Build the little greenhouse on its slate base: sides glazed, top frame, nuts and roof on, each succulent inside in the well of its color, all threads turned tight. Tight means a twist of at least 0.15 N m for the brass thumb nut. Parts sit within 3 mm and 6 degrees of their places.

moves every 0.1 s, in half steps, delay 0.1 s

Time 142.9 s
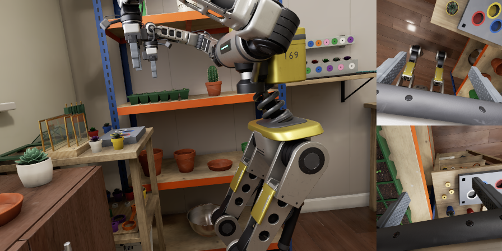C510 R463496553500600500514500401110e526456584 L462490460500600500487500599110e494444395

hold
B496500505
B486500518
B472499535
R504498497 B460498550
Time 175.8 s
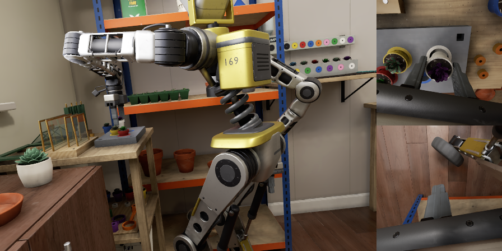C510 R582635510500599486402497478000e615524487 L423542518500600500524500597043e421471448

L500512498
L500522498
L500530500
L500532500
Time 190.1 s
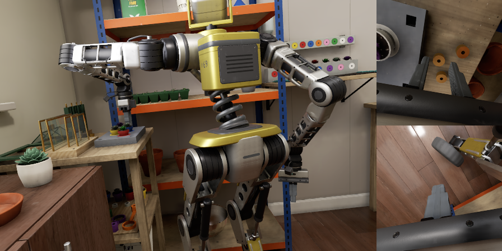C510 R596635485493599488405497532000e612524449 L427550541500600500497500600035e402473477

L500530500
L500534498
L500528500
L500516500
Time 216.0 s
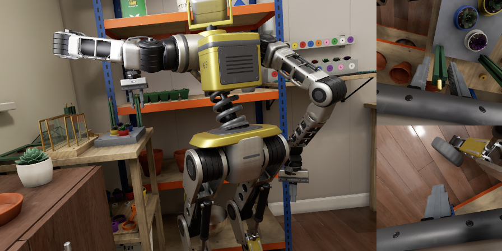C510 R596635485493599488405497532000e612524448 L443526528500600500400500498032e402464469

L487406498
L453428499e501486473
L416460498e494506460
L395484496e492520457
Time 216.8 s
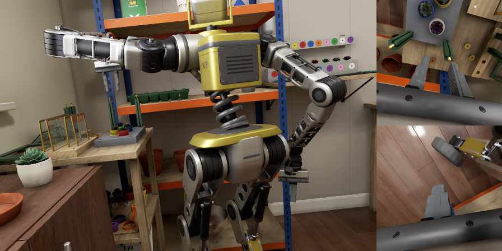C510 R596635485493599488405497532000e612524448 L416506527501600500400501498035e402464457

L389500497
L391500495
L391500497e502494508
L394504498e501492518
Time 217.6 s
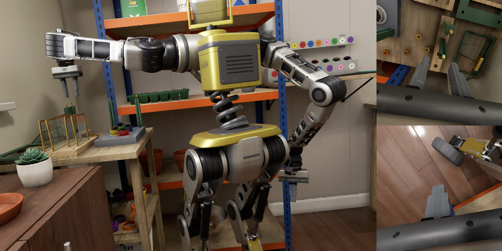C510 R596635485493599488405497532000e612524449 L373509525501600500400501498035e401466460

L496510501
hold
hold
L502520500
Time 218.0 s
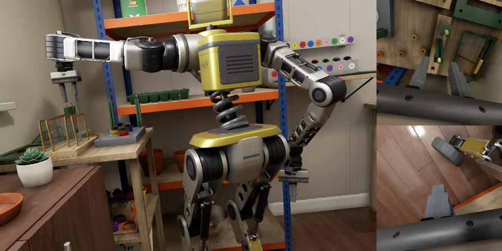C510 R596635485493599488405497532000e612524449 L371513525500600500400500498035e401467460

L502540500
L500552500
L500554500
L500550500
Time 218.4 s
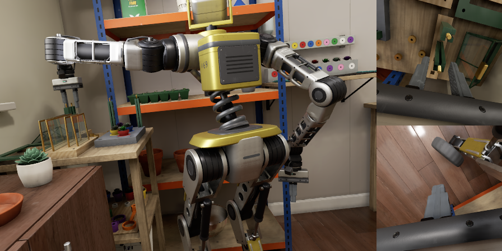C510 R596635485493599488405497532000e612524449 L371520525500600500400500498035e401469459

L500542500
L500526500
hold
hold
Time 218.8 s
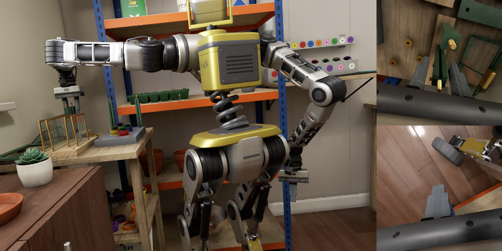C510 R596635485493599488405497532000e612524448 L371529525500600500400500498035e400472459

L500498500500500500473
hold
hold
hold
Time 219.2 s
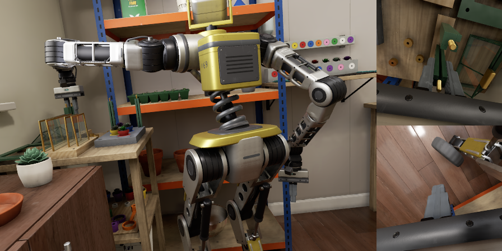C510 R596635485493599488405497532000e612524449 L371529525500600500400500498017e400472459

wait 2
L500476500
L500452500
L506434497
L513428493
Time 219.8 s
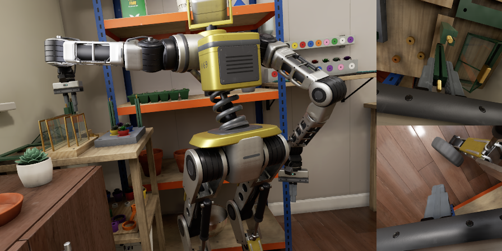C510 R596635485493599488405497532000e612524449 L371524525500600500400500498018e400471459

L524422485e504476487
L534418477
L539418472
L540424474
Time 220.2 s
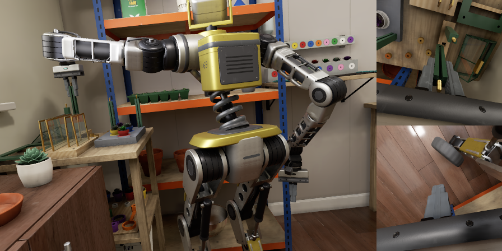C510 R596635485493599488405497532000e612524448 L377505521500600500400500498018e401467455

L535438479
L526454485
L513476491
hold
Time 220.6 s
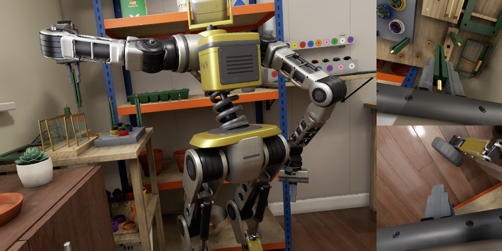C510 R596635485493599488405497532000e612524448 L384493517500600500400500498018e402465452

hold
B500500501
B500500508
B500500520
L500500498 B500500535
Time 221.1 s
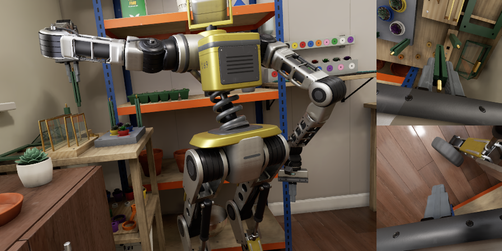C510 R595635486493599488405497530000e612524449 L383493514500600500400500496018e402465451

B500500548
R500500502 L500498498 B500500559
L500498498 B500500566
B500500571
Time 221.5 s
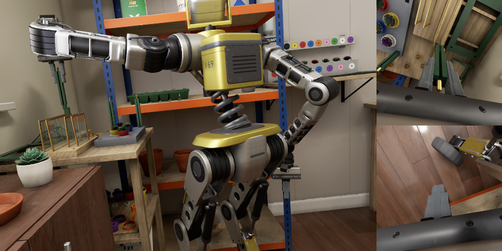C510 R592635495494599487402497517000e614524460 L378493495500600500401500484018e405465433

B499500573
B499500571
B500500566
B500500558
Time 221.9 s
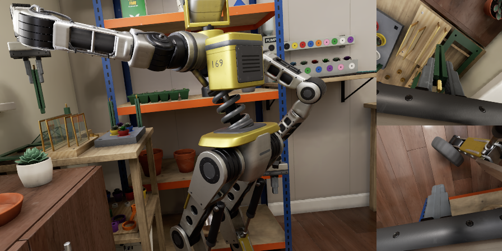C510 R584635509498599486400497493000e613524479 L376493456500600500408500460018e416465407

B500500548
B500500535
L500500502 B500500521
hold
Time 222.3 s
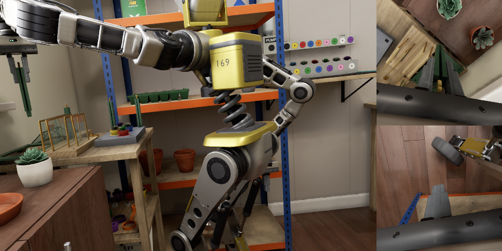C510 R578635515500599486402497480000e611524491 L379493436500600500414500448018e426465390

R500500498 L501500504
hold
hold
hold
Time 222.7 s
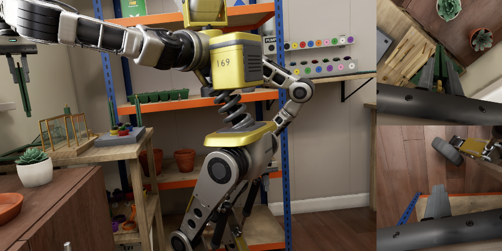C510 R578635515500599486402497480000e610524492 L379493436500600500415500448018e427465389

L518508509500490500500
L537518521500478500500
L552526529500470500500
L559530533500464500500
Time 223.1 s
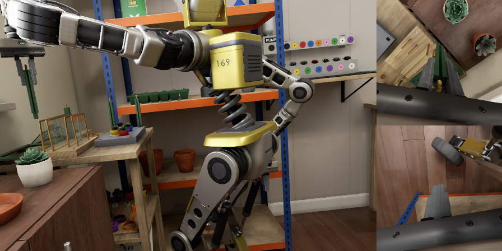C510 R578635515500599486402497480000e610524492 L384496439500600500421500439018e427466388

L562532537500462500500
L561530539500462498500
L557528542502462498500
L552526547502462500500
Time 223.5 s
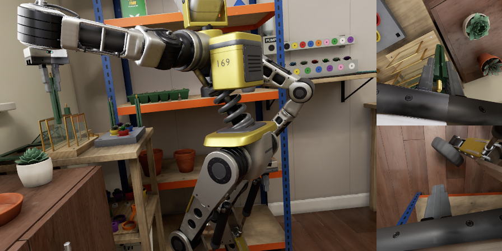C510 R578635515500599486402497480000e610524492 L398503447500600500441500419018e428469386

L547524552500462500500
L540522558500462500500e485478527
L534520561500460500500e483470536
L531518563500460500500
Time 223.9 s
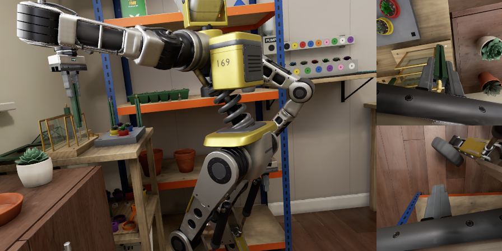C510 R578635515500599486402497480000e610524492 L407508459500600500466500406018e426467390

L529518568500462500500
L525520566502464500500
L521530557502468500500
L514542542500474500500
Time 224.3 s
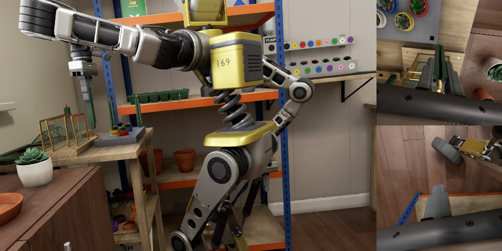C510 R578635515500599486402497480000e610524492 L413513473500600500493500400018e421461400

L508546523500486500500
L503540507
L500524500
hold
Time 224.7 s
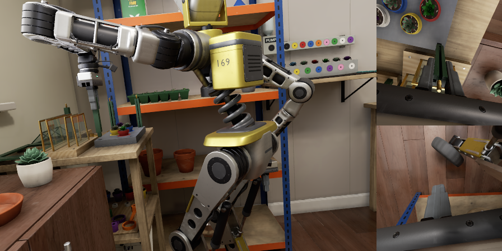C510 R578635515500599486402497480000e610524492 L415522478500600500502500400018e419462406

hold
L500498500
L500500500
L500508500e501496504
L500520500e500500500
L498528500e498506500
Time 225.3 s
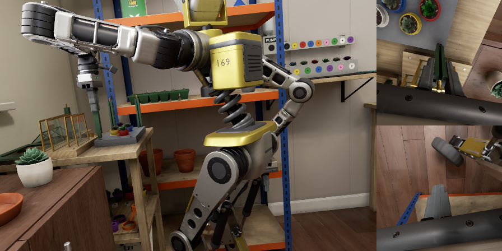C510 R578635515500599486402497480000e610524492 L415523478500600500502500400018e419462406

L498530500
L500520500
hold
hold
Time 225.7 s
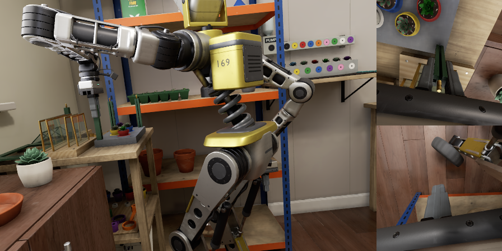C510 R578635515500599486402497480000e610524492 L415528478500600500502500400018e418463406

L500504500500500500514
hold
hold
hold
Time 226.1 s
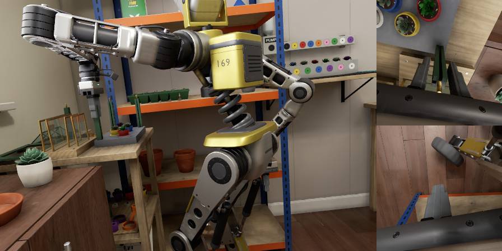C510 R578635515500599486402497480000e610524492 L415529478500600500502500400032e418463406

hold
L500498500
hold
hold
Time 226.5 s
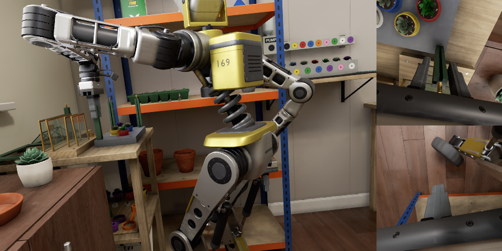C510 R578635515500599486402497480000e610524492 L415529478500600500502500400032e418463406

hold
hold
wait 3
L500496500
L500474500
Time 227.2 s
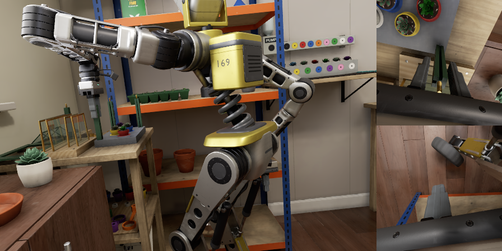C510 R578635515500599486402497480000e610524492 L415529478500600500502500400032e418463406

L500446500
L500422502
L493410505
L470426524
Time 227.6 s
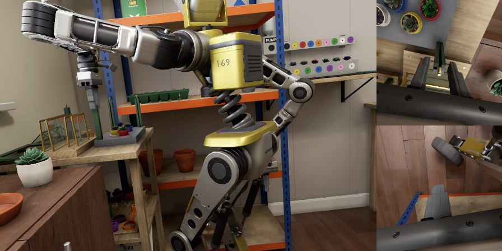C510 R578635515500599486402497480000e610524492 L415518478500600500502500400032e419460406

L444454546e494470552
L426480559e489478569
L421494564500500500503e488488576
L419500565
